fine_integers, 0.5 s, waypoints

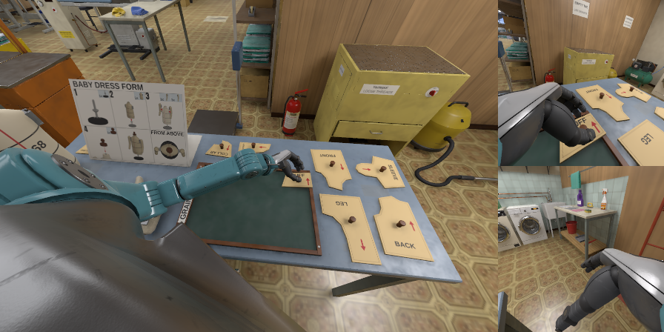R 294 -311 89, 64 -18 -75, -33 -94 -6, 96, tips 15 -12 123, 21 106 124, 4 106 125. L 536 144 63, 29 -69 -66, -92 -38 0, 36, tips 15 -21 124, 22 -73 125, 4 -72 126. Base. Head 38 50. Camera 126 47 566, 50 39 -77, 61 -79 0
29373,-31145,8867,28309,-5160,10850,9600,1501,-1200,12308,2122,10562,12426,404,10631,12533,53593,14365,6316,20878,-13956,9409,3602,1498,-2131,12421,2152,-7266,12506,412,-7200,12556,0,0,0,6574,8804

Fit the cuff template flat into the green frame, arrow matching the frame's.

29376,-31133,8867,28308,-5159,10853,9600,1500,-1198,12309,2123,10560,12426,403,10630,12534,53687,14304,4591,20914,-14043,9458,2716,1498,-2631,12421,2152,-6866,12506,412,-6600,12556,1,-9,0,6569,8805
